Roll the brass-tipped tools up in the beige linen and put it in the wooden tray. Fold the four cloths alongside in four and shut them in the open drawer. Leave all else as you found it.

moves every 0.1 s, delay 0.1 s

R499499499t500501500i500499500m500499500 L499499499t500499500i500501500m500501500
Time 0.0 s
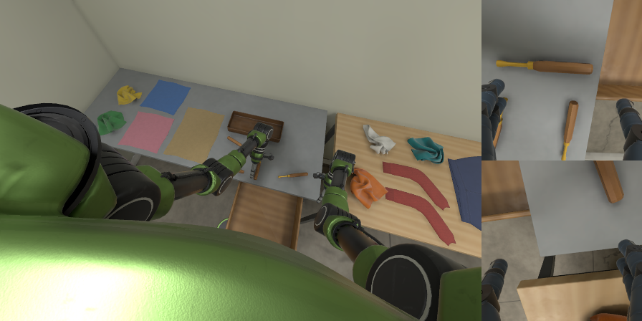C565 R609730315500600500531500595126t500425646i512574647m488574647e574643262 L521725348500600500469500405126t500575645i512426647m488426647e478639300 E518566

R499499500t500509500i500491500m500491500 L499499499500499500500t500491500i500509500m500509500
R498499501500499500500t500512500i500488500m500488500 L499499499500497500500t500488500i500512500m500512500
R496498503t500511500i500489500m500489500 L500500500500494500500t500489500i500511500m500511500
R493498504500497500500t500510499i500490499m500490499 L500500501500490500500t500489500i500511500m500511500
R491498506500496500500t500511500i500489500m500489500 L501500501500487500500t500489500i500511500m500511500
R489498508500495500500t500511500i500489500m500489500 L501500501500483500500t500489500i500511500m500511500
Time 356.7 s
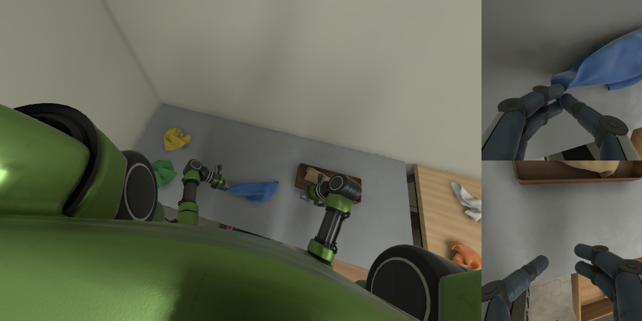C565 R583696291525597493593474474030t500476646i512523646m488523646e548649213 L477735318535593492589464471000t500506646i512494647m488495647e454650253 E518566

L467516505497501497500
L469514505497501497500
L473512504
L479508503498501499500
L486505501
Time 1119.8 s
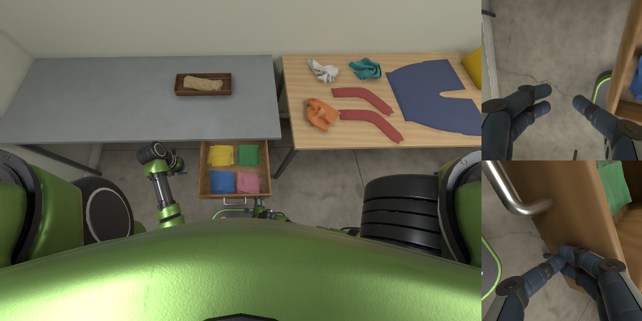C568 R523746288498569573533432565000t500495645i512504646m488504646e592641236 L421699314469595500595531502024t500521645i512480646m488480646e451648233 E500569

R499500517504500500500
R499500520504500500500
R499500522504500500500
R498501523505500500500
R499501524505500500500
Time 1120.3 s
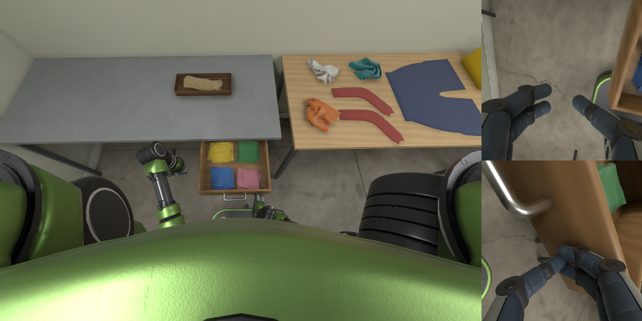C568 R523746295498565576533429562000t500495645i512504645m488504646e588642232 L421699314469595500595531502024t500521645i512480646m488480646e451648233 E500569

R499501524505500500500t500503499
R499501524505500500500
R499501524505501500500
R499501524505501500500
R498500524504500500500
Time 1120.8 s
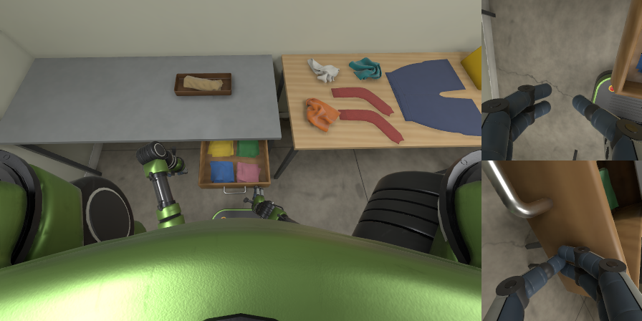C568 R523747305498559580533424557000t500496645i512504645m488504646e581644229 L421699314469595500595531502024t500521645i512480646m488480646e451648233 E500569

R499500524504500500500
R499500524503500500500
R499500524
R499501524502500500500
R499501524502500500500
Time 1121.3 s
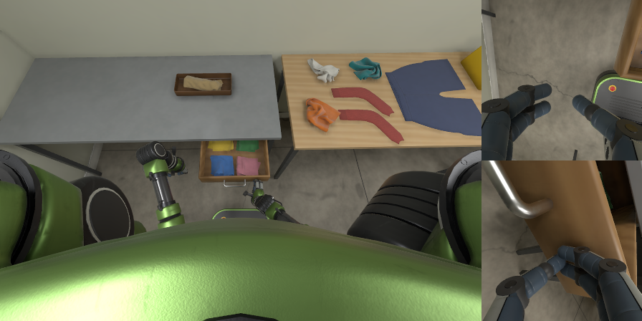C568 R522747315498555583533422553000t500496645i512504645m488504646e574646230 L421699314469595500595531502024t500521645i512480646m488480646e451648233 E500569

R499501524502500500500
R499501524
R499500525502501500500
R499501525
R499501525502500500500
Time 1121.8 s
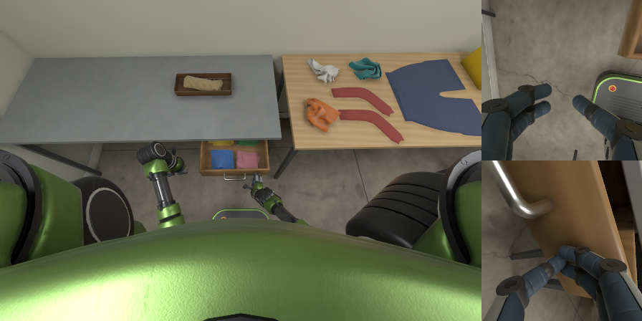C568 R522747326498553585533420550000t500496645i512504645m488504646e566648234 L421699314469595500595531502024t500521645i512480646m488480646e451648233 E500569

R499501524502500500500
R499501524
R499501524501500500500
R499500524502500500500
R499500524
